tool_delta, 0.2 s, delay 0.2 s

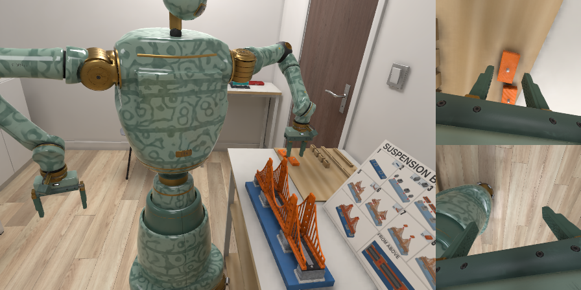R -462 586 686, 0 100 0, -92 0 -40, 110. L 368 542 1055, 0 100 0, -99 0 -14, 49. Base. Camera 1376, 2 44 90, 100 -5 0

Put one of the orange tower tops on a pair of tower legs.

R500500500 L501499514500500500500 B500500500
